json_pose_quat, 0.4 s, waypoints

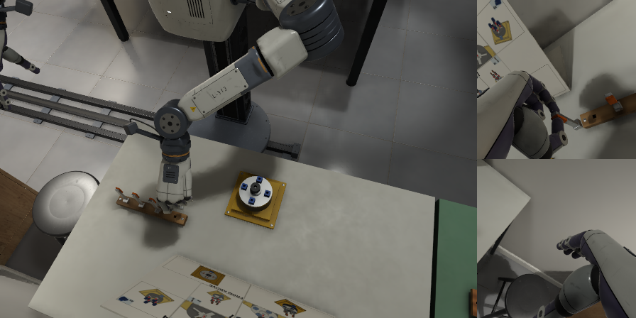R 541 -254 290, 0 0 -100, 100 0 0, 96, tips 15 -12 123, 21 106 124, 4 106 125, -13 107 122, -28 104 102. L 643 167 121, 1 0 -100, -99 -16 -1, 0, tips 17 -35 106, 19 -54 108, 7 -44 64, -9 -41 57, -20 -38 54. Camera 850 448 834, -44 -21 -87, -32 94 -7
{"right": {"position": [0.541, -0.254, 0.290], "rotation": [0.001, -0.707, -0.707, 0.000], "gripper": 0.096, "thumb": [0.015, -0.012, 0.123], "index": [0.021, 0.106, 0.124], "middle": [0.004, 0.106, 0.125], "ring": [-0.013, 0.107, 0.122], "little": [-0.028, 0.104, 0.102]}, "left": {"position": [0.643, 0.167, 0.121], "rotation": [0.004, -0.761, 0.649, -0.002], "gripper": 0.000, "thumb": [0.017, -0.035, 0.106], "index": [0.019, -0.054, 0.108], "middle": [0.007, -0.044, 0.064], "ring": [-0.009, -0.041, 0.057], "little": [-0.020, -0.038, 0.054]}}

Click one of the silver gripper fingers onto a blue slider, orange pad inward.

{"right": {"position": [0.541, -0.253, 0.290]}, "left": {"position": [0.602, 0.243, 0.156], "rotation": [0.016, -0.906, 0.423, -0.010], "thumb": [0.018, -0.040, 0.104], "index": [0.020, -0.048, 0.105], "ring": [-0.010, -0.041, 0.057]}}
